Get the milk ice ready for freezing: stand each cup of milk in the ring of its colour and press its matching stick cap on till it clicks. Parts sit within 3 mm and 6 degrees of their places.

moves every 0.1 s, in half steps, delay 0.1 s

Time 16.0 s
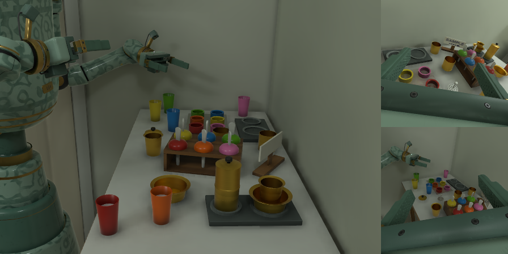C520 R445537470555508583579465450110e352568426 L491568583579513440440493420110e383581591

hold
B502498497
B507491490
R501500498 B514482480
B521474470
B526467463
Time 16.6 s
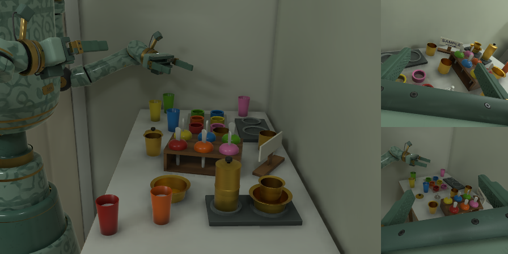C520 R446536463559508581577465447110e351568422 L496568573576513437437493423110e387581587

B529463458
B530461456
L498498499 B529462457
B527464460
B524469465
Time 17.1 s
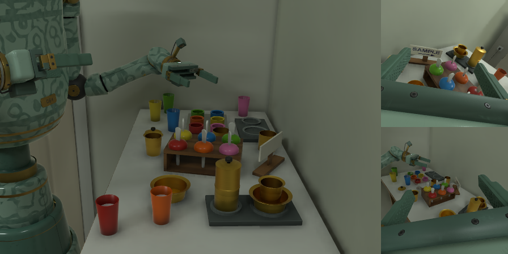C520 R447537428570508571569465436110e347568404 L513568530566514426426493433110e407581562

B519476473
B512486483
hold
hold
hold
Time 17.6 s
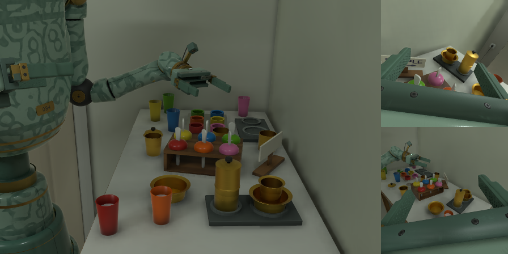C520 R445537413575508566564465431110e343568394 L519568510560514422422493438110e416581546

hold
hold
hold
hold
hold
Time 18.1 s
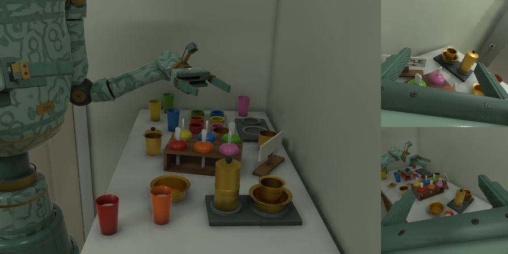C520 R445537413575508566564465431110e343568394 L518568511561514422422493438110e416581546

hold
hold
L500496496499502497500
L501484475498504489500e505500498
L503466441495510474500e511500494
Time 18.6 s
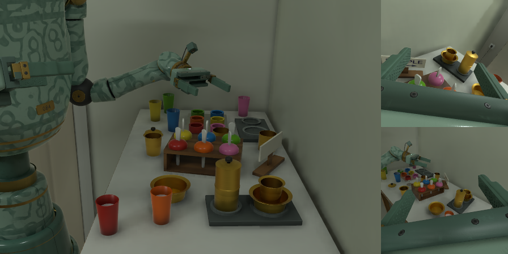C520 R445537414575508566564465431110e343568394 L518567510560512421421494439110e416581546

L504444407492514460500e521500491
L499428380487516450500e526498489
L488420365483512444500e528498487
L479420361480508447500e529498486
L469432364481504454500e530498484
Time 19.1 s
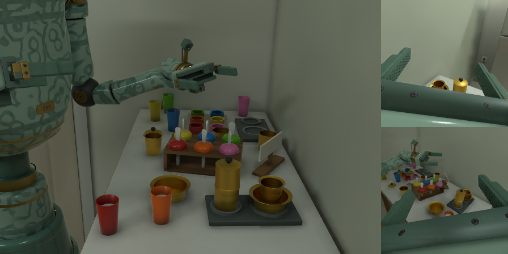C520 R445537414575508566564465431110e343568394 L518551482550481415418521447110e422580544

L466450376485498466500e529496486
L466470393490494477500e524496488
L469488413495494485500e521496491
L473498436499496491500e516496493
L485502462502498494500e510498497
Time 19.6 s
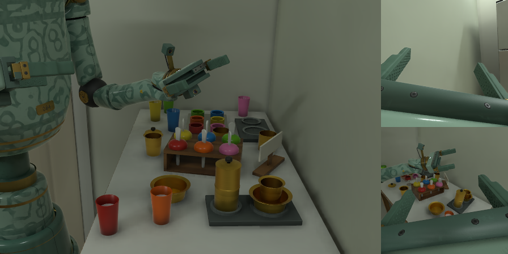C520 R445537413575508566564465431110e343568394 L510542453545462419426534442110e428580540

L493502484
hold
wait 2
L500498500499500502500
L503494497496498505500
L507488494493494508500e506498496
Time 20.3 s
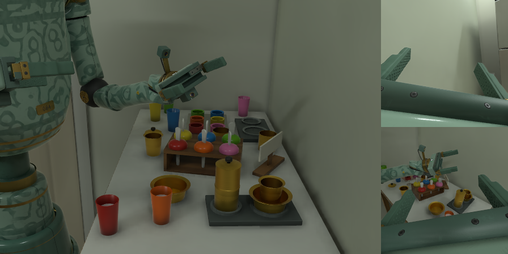C520 R445537413575508566564465431110e343568394 L509542450545462419426535442110e430579539

L511482489489492513500e513496494
L514482482486492518500e515496489
L516486476484490524500e517496483
L516496470486490531500
L515510461491490539500
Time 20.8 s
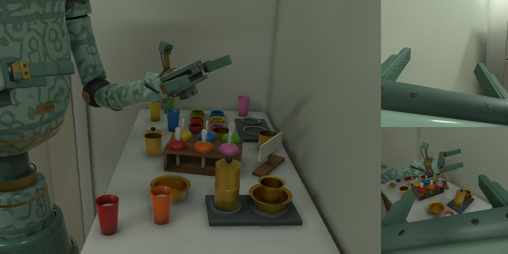C520 R445537414575508566564465431110e343568394 L512538446555461427427519435110e432579537

L506524451497492546500e524490477
L494544442504496551500e525490475
L476562433514502553500e525488475
L459580428525506552500
L437592429536512552500
